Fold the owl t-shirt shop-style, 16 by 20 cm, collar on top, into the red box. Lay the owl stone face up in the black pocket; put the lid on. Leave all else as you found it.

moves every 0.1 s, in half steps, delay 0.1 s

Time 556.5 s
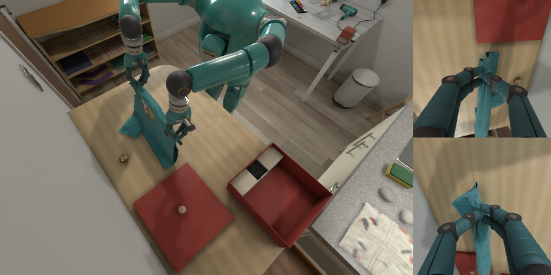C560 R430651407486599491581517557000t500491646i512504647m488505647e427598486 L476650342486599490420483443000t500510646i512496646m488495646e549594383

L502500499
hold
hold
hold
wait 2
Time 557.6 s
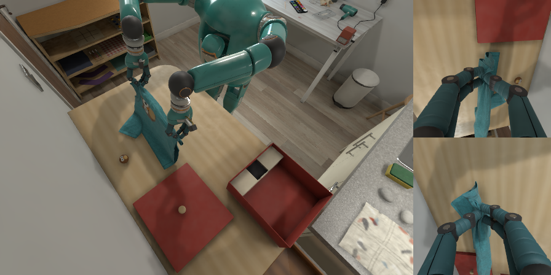C560 R431653408485598490580518557000t500491646i512504647m488505647e426598487 L477651343485598490420482443000t500510646i512496646m488495646e552594383

R517520513499500503500 L517518513499500503500
R517520513499500503500 L518520515499500503500
R519522512499500503500 L520522514499500503500
R520522514497500502500 L521522515498500504500
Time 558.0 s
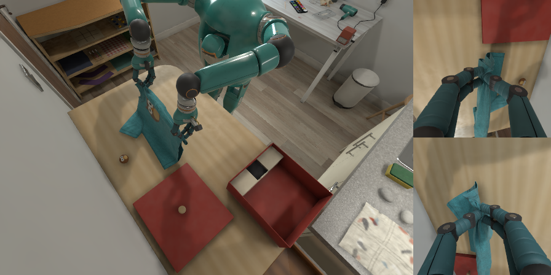C560 R435656410484598489580519557000t500491646i512504647m488505647e424599489 L481654345484598489420481443000t500510646i512496646m488495646e558592382

R521524515497500502500 L523522514
R522524517 L524522516499500503500
R522526517499500503500 L524526516499500503500
R524528516498500504500 L524528516498500504500
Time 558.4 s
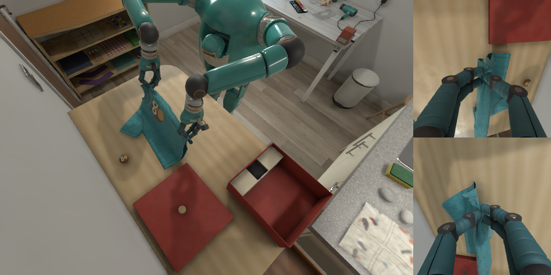C560 R440662414482598487580522556000t500491646i512504647m488505647e423600491 L486660349482598487421478443000t500510646i512496646m488495646e566592380

R524528516 L525528518
R525528518498500504500 L525526518499500503500
R525528518498500504500 L525528518498500504500
R525528518498500504500e500500500 L526528517498500504500
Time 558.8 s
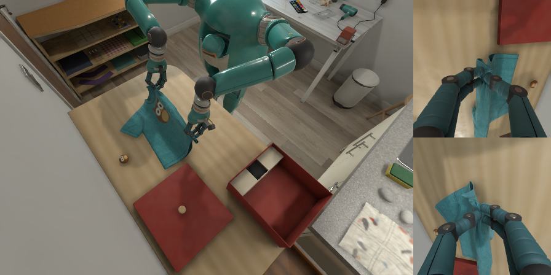C560 R445668417480597485579525556000t500491646i512504647m488505647e422601491 L491666352480597486421475444000t500510646i512496646m488495646e573593380

R525530518498500504500 L526528517498500504500
R525530518498500504500 L525528518498500504500
R525530518498500504500 L525530518498500504500
R524528516498500504500 L525530518498500504500
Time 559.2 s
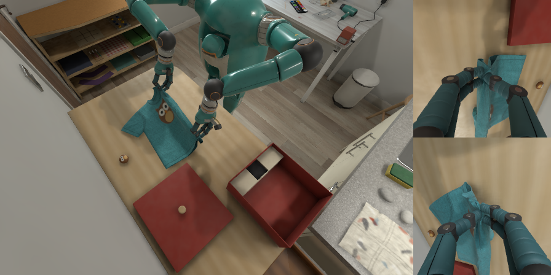C560 R450674421477596484578528555000t500491646i512504647m488505647e422602491 L497672356477596484422472444000t500510646i512496646m488495646e579594380

R524528516498500504500 L525528518498500504500
R524528516498500504500 L524526516498500504500e525500503
R524526516498500504500 L524524516498500504500e521500504
R524524516497500502500 L524522516498500504500
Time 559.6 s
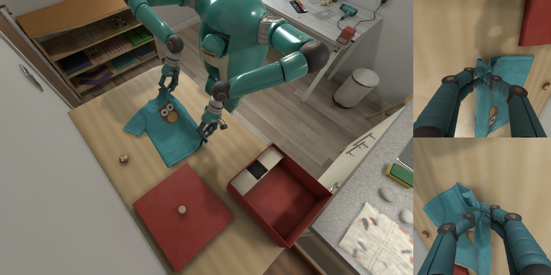C560 R456681425474595482578532555000t500491646i512504647m488505647e422605489 L502679360474595482423469445000t500510646i512496646m488495646e585595380

R522522517497500502500 L524524516498500504500
R522522517498500504500 L521522515498500504500
R521520515 L521520515
R520518514499500503500 L523518514499500503500
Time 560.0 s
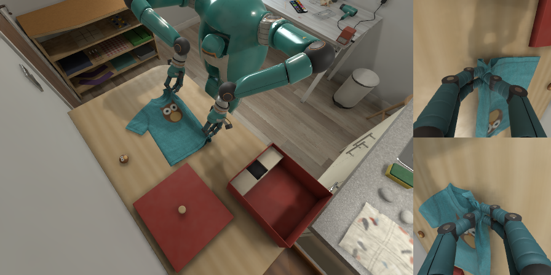C560 R461685428472594480577535554000t500491646i512504647m488505647e423607487 L507684363471594480424465445000t500510646i512496646m488495646e590596380

R520516514 L522516513
R519514512498500501500 L520514514498500501500
R517514513498500501500 L517514513498500501500
R513512511499500503500 L513512511499500503500
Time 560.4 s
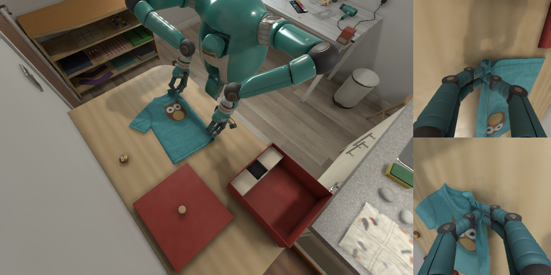C560 R465689431471593479576536554000t500491646i512504647m488505647e425609485 L511687366470593479424464446000t500510645i512496646m488495646e594598381

R509508506 L509506506
hold
hold
hold
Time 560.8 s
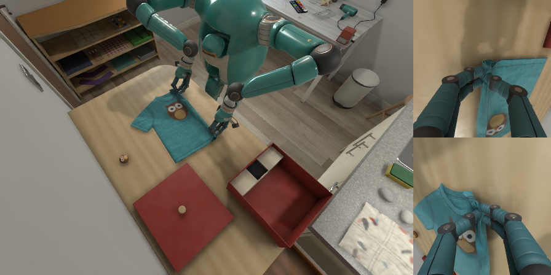C560 R467691433469593479576537554000t500491646i512504647m488505647e426610483 L513689368469593479425463446000t500510645i512496646m488495646e596599381

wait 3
R500498500 Lm500518490
Rt500518489i500488492m500488492 L500498500t500482490i500511493m500511493
R501496502t500500497i500505498m500505498 L503498501497500499500t500500497i500494498m500495498
R503496501t500485500i500519500m500518500 L503498501t500514500i500481500m500482500
R503496501t500482501i500521501m500520501 L501498502t500518501i500479501m500480501
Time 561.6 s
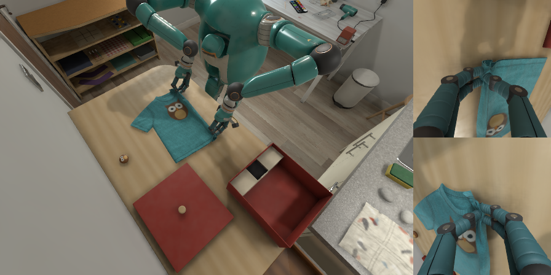C560 R467691433470593479576537554000t500491645i512504646m488505646e426610483 L513689368469593479425463446000t500509645i512495646m488495646e596599381

Rt500482501i500519501m500518501 L501496502t500517502i500482502m500483502
R500498500t500492500i500509500m500508500 Lt500508501i500492501m500492501
R500496500t500498500i500502500 L500498500t500502500i500498500m500498500
R503496501t500501500 L500498500
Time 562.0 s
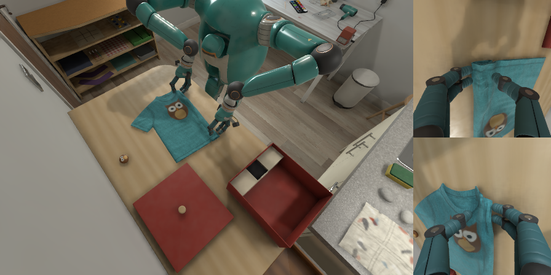C560 R467690433470593479576537554034t500473645i512525647m488525646e426609483 L514688368469593478424462446034t500526645i512475647m488475647e597598382

L501496502t500499500
R501498502t500501500
R500496500
L502498499
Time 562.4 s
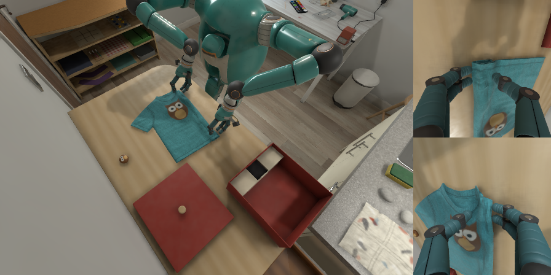C560 R468689433470593479576537554035t500473645i512525647m488525646e426609483 L514687369469593478424462446034t500526645i512475647m488475646e597598382

R500500500
L500500500
hold
R500498500 L500498500
R500488500501500497500e499486505 L500490500502500496500
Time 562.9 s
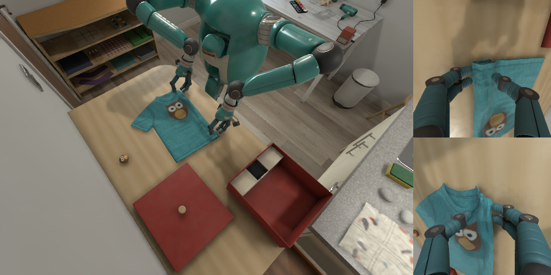C560 R468689433469593479576537554035t500474645i512525647m488525646e426609483 L514687368469593478424462446034t500526646i512475647m488475646e597598382

R500478500503500493500 L499478498503500493500
R499472498505500492500 L497472499505500492500
R497472499506500491500 L497472499506500491500e488482503
R497470499507500489500 L496470498507500489500
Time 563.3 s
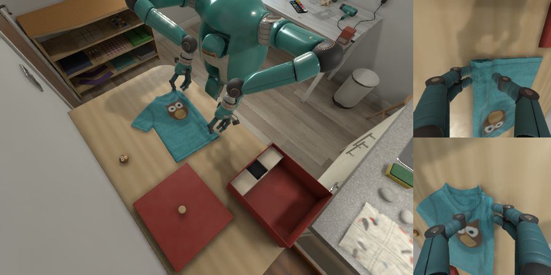C560 R468685433473594480577534554034t500474645i512525647m488525646e425606485 L514683368473594480423466446034t500526646i512475647m488475646e597596382

R496472498507500489500 L496470498507500489500
R495474496506500491500 L492472498508500490500
R491476494506500491500 L490476495506500491500
R485474490506500491500 L485478490506500491500
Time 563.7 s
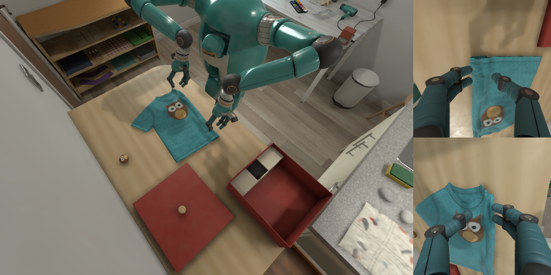C560 R467679433480597485579525556034t500474645i512525647m488525646e423603488 L513677368480597486421475444034t500526646i512475647m488475646e593593382

R480476486506500491500 L480476486505500490500
R475478482505500490500 L473478482505500490500
R469480479507500489500 L469480479506500491500
R465482477508500490500 L466482474506500491500
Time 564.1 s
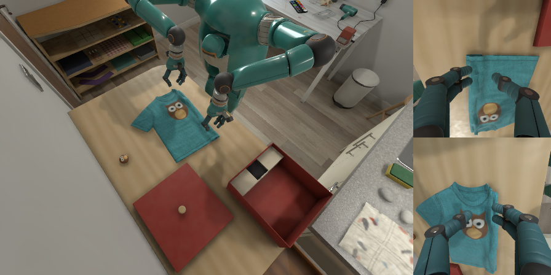C560 R463674430487599490581517557034t500474645i512525647m488525646e422603491 L509672365487599490419484443034t500526646i512475647m488475646e586591382

R463484473506500491500 L462484472506500491500
R460486473505500492500 L460488473506500491500
R460488473505500492500 L459488471505500492500e436502499
R462492472505500492500 L459492471505500492500
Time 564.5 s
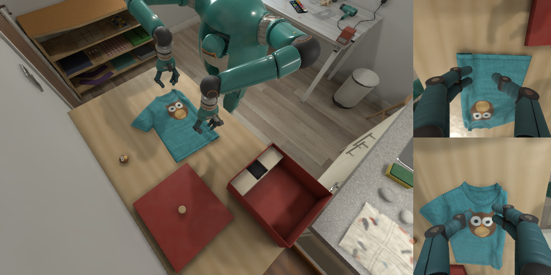C560 R455670424494600495581508558034t500474645i512525647m488525646e421604492 L501668360494600496419492442034t500526646i512475647m488475646e574592380

R462496472506500494500 L462494472505500492500
R464498475504500495500 L466498474503500493500
R468496477502500496500 L469498479502500496500
R481498488 L481498488
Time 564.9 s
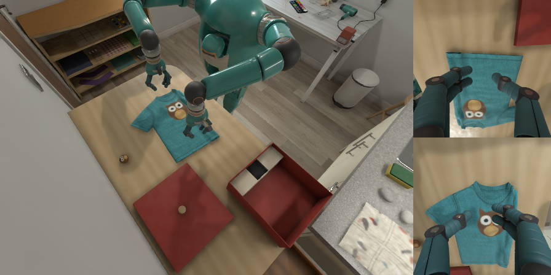C560 R448669419499600498582502558034t500474645i512525647m488525646e422606490 L494667354499600499418498442034t500526646i512475647m488475646e561594380

hold
R500500500500500500500 L500500500500500500500
hold
hold
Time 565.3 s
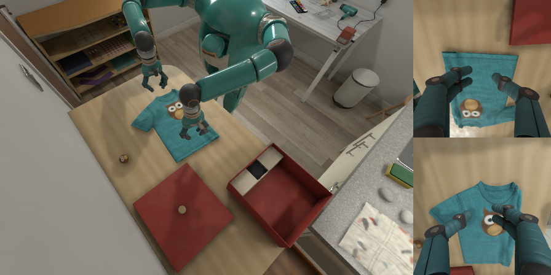C560 R445668417500600499582500558034t500474645i512525647m488525646e422606489 L490667352500600500418500442034t500526646i512475647m488475646e558595381

R493508497 L495508496
R489514493 L490516492
R486520492 L487520489
R483522491 L484520489
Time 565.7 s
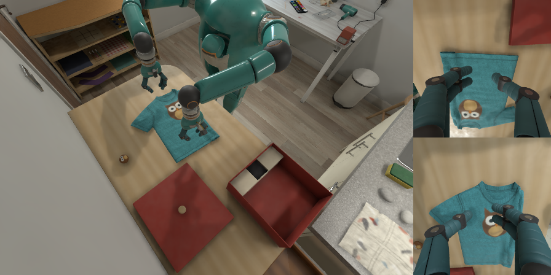C560 R443670416500600499582500558034t500474645i512525647m488525646e422607488 L489668351500600500418500443034t500526646i512475647m488475646e556597381

R483524491 L485524490
R485526490 L486528492
R486528492 L488530491
R487530494 L490532492
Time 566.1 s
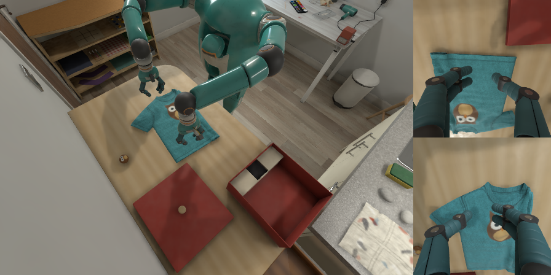C560 R440675414500600499582500558034t500474645i512525647m488525646e422610487 L486673349500600500418500442034t500526646i512475647m488475646e552601381

R490532495501500502500 L491530494
R493532497 L493530497
R496532498 L497530499
R499530498 L500530500
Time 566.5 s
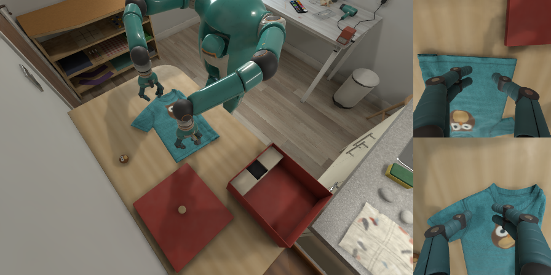C560 R438682413500600500582500558034t500474645i512525647m488525646e423614486 L484680348500600500418500442034t500526646i512475647m488475646e549605380

R500526500 L500530500
R500526500 L500528500
R500524500 L500524500
R500520500 L500520500
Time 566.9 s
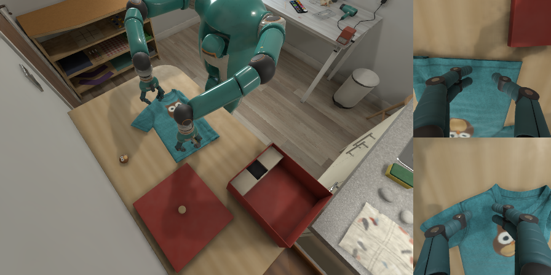C560 R437688413500600500582500558034t500474645i512525647m488525646e423618486 L484687348500600500418500442034t500526646i512475647m488475646e548609380

R500512500 L500512500
hold
hold
hold
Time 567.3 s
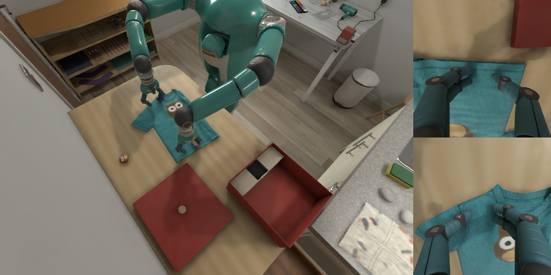C560 R437691413500600500582501558034t500474645i512525647m488525646e423619485 L484689348500600500418500442034t500526646i512475647m488475646e547610380

R500502500
R500504500 L500504500
R500506500 L500506500
R500506500 L500508500
R500506500 L500508500
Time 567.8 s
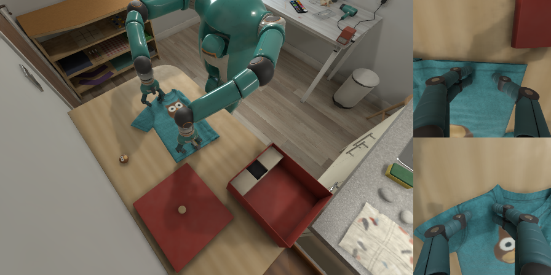C560 R437692413500600500582500558034t500474645i512525647m488525646e423619485 L484690348500600500418500442034t500526646i512475647m488475646e547610380

R500506500 L500508500
R500506500 L500506500
R500506500 L500508500
hold
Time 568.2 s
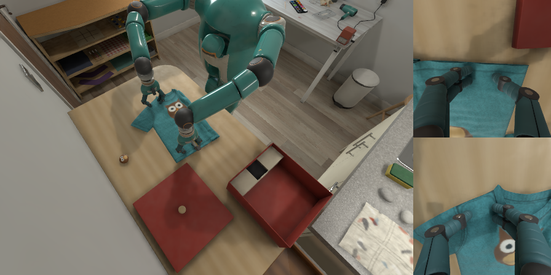C560 R438693413500600500582500558034t500474645i512525647m488525646e423620485 L484691348500600500418500442034t500526645i512475647m488475646e547611380

R500506500m500500501
L500508500
hold
Ri500501500
Lm500500501
Li500501500
Ri500502501
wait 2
Rt500505500i500496500m500496500 Lt500495500i500505500m500505500
R499504498 L500506500
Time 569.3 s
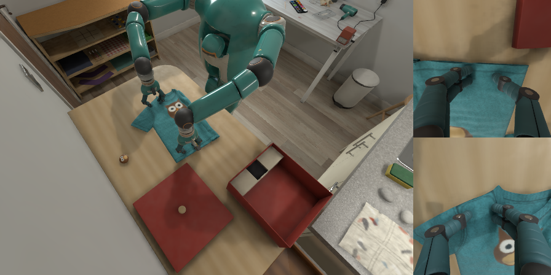C560 R438693413500600500582500558033t500474645i512524646m488524646e423620485 L484691348500600500418500442034t500526645i512475646m488475647e547611380

Ri500496500 Lm500505500
Rt500505500i500496500m500496500 Lt500495500i500504500m500505500
Ri500496500 Lt500495500i500504500m500505500
Rt500505500i500496500m500496500 Li500504500m500505500
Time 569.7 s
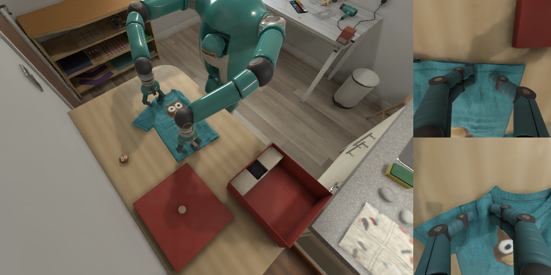C560 R438693413500600500582500558023t500480645i512520646m488520646e423620485 L484691348500600500418500442023t500520645i512480646m488481646e547611380

Rt500505500i500496500 Lt500495500i500504500m500505500
R498504501i500496500m500497500 Lt500496500i500504500m500505500
Rt500505500i500496501m500497501 Lt500496500i500504500m500505500
R498506501t500504500i500496501m500497501 Lt500496500i500504500m500505500
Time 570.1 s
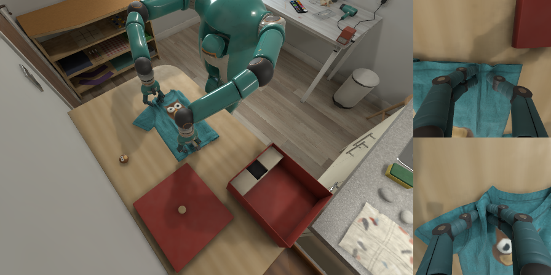C560 R438693413500600500582500558014t500485645i512515646m488517646e423620485 L484691348500600500418500442013t500515645i512485646m488486646e547611380

Rt500504500i500496500m500497500 L503508501t500496500i500504500m500505500
Rt500505500i500495500m500496500 Lt500496500i500504500m500505500
Ri500495500m500496500 Lt500495500i500504500m500505500
Rt500505500i500495500 L500510500501500497500i500504500m500505500
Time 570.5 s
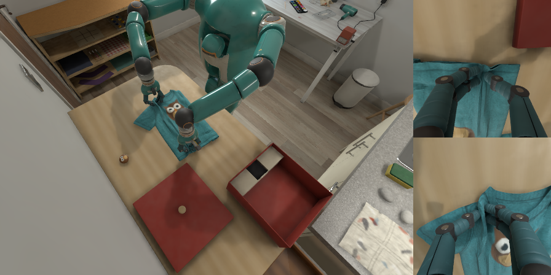C560 R438693413500600500582501558006t500490645i512511647m488513646e423620485 L484691348499600500418499442005t500512645i512489646m488490647e547611380

Rt500505500i500495500m500496500 Lt500495500i500504500m500505500
Rt500505500i500495500m500496500 L502508499t500495500i500504500m500505500
Rt500501499i500494499m500495500 Lt500495500i500504500m500501500
Rt500500499i500499499m500495500 Lt500500499i500505500
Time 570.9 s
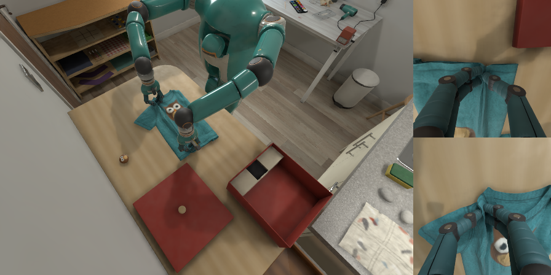C560 R438693413500600499582501558001t500492646i512509648m488511647e423620485 L484691348500600500418500442000t500508646i512492647m488493647e547611380

R497508499m500494500 Lt500501499i500505500
R497506499m500494499 Li500506499
Rt500507497i500494498m500496498 L501508497t500499499i500501499m500501499
Rt500517492i500486494m500489494 Lt500489495i500507496m500508496
R497504499t500525486i500480491m500483491 L499506498t500480490i500514493m500515493
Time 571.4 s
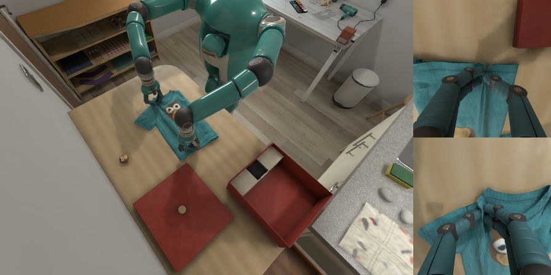C560 R438693413500600500582500558001t500490646i512509647m488507647e423620485 L484691348500600500418500442000t500510645i512495647m488493647e547611380

R497504499t500527484i500479489m500480489 Lt500474485i500520489m500520489
Rm500480490 L502506499m500520490
R498506501 Lm500519490
hold
L502508499
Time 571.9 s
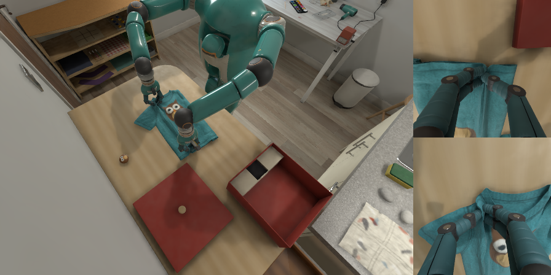C560 R438693413500600499582501558000t500491645i512508646m488508646e423620485 L484691348500600500418500442000t500506644i512496646m488495646e547611380

R498508501502500499500
L502510499
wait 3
R502498503 L505500501
R506488506 L509490504i500519490
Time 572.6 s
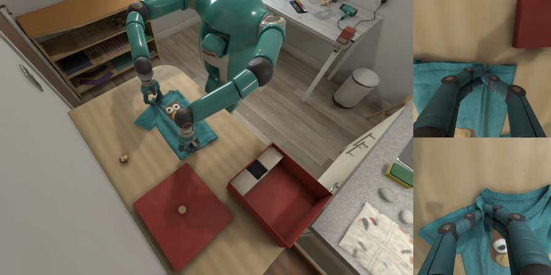C560 R438693413500600500582500558000t500491645i512508646m488508646e423620485 L484691348500600500418500442000t500506644i512496646m488495646e547611380

R510480508 L511482507500498500500
R512474509 L514474508
R513474511 L515472510
R514474512 L515474510
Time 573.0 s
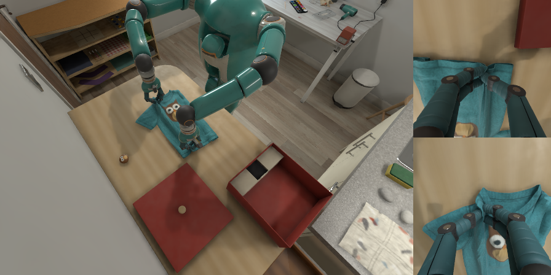C560 R439689415500600500582500558000t500491645i512508646m488508646e422618486 L486688349500600500419500442000t500506644i512496646m488495646e550608379

R514474512 L516476511
R517474513 L519474512
R521474515 L523474514
R524472516 L524472516
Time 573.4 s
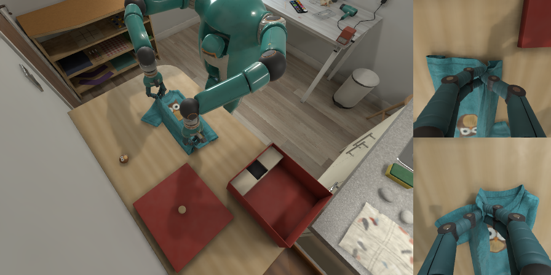C560 R443683417500600500582500558000t500491645i512508646m488508646e421614488 L490682352500600500419500442000t500506644i512496646m488495646e556603379

R525472518 L525472518
R525474518 L525472518
R527474518 L525474518
R527474518 L527474518
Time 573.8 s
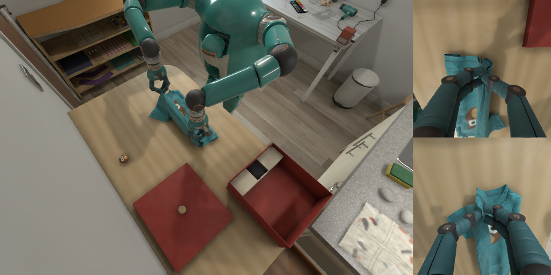C560 R447678421500600500582500558000t500491645i512508646m488508646e420610490 L494676355500600500419500442000t500506644i512496646m488495646e563598379

R529472520 L527472518
R529472520 L527472518
R527474518 L527472518
R527476518 L527474518
